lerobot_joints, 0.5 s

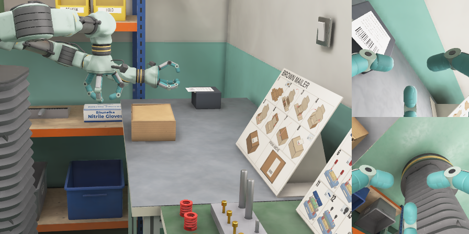R joints 105 28 -103 96 -108 100 8, 515 -124 908, 0 0 -100, -90 -44 0, 44, tips 0 -30 132, 26 15 133, -26 15 133. L joints 61 47 -75 73 -24 -35 -59, 777 386 885, 100 6 -5, 4 3 100, 45, tips 0 30 132, 26 -15 133, -26 -15 133. Torso joints 268. Base. Camera 715 -1670 1288, 2 96 -27, 100 -2 2
{"right_j1.pos": 105.2, "right_j2.pos": 28.0, "right_j3.pos": -103.3, "right_j4.pos": 95.6, "right_j5.pos": -108.2, "right_j6.pos": 99.8, "right_j7.pos": 8.4, "right_grip.pos": 31, "right_thumb_x.pos": 0.0, "right_thumb_y.pos": -30.3, "right_thumb_z.pos": 132.5, "right_index_x.pos": 25.7, "right_index_y.pos": 15.4, "right_index_z.pos": 132.7, "right_middle_x.pos": -26.0, "right_middle_y.pos": 15.0, "right_middle_z.pos": 132.9, "left_j1.pos": 60.8, "left_j2.pos": 46.6, "left_j3.pos": -75.2, "left_j4.pos": 73.0, "left_j5.pos": -24.5, "left_j6.pos": -35.3, "left_j7.pos": -59.3, "left_grip.pos": 31, "left_thumb_x.pos": 0.0, "left_thumb_y.pos": 30.3, "left_thumb_z.pos": 132.4, "left_index_x.pos": 26.2, "left_index_y.pos": -15.4, "left_index_z.pos": 132.7, "left_middle_x.pos": -26.3, "left_middle_y.pos": -15.3, "left_middle_z.pos": 132.9, "t1.pos": 267.8, "forward.pos": 0.0, "left.pos": 0.0, "turn_left.pos": 0.0}

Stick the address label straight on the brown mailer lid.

{"right_j1.pos": 105.2, "right_j2.pos": 28.0, "right_j3.pos": -103.3, "right_j4.pos": 95.6, "right_j5.pos": -108.2, "right_j6.pos": 99.8, "right_j7.pos": 8.4, "right_grip.pos": 32, "right_thumb_x.pos": 0.0, "right_thumb_y.pos": -30.4, "right_thumb_z.pos": 132.4, "right_index_x.pos": 25.8, "right_index_y.pos": 15.5, "right_index_z.pos": 132.7, "right_middle_x.pos": -26.4, "right_middle_y.pos": 15.3, "right_middle_z.pos": 132.5, "left_j1.pos": 60.3, "left_j2.pos": 46.7, "left_j3.pos": -75.3, "left_j4.pos": 72.5, "left_j5.pos": -21.9, "left_j6.pos": -38.8, "left_j7.pos": -60.6, "left_grip.pos": 32, "left_thumb_x.pos": 0.0, "left_thumb_y.pos": 30.1, "left_thumb_z.pos": 133.0, "left_index_x.pos": 26.4, "left_index_y.pos": -15.6, "left_index_z.pos": 132.8, "left_middle_x.pos": -26.3, "left_middle_y.pos": -15.4, "left_middle_z.pos": 132.8, "t1.pos": 267.9, "forward.pos": 0.0, "left.pos": 0.0, "turn_left.pos": 0.0}
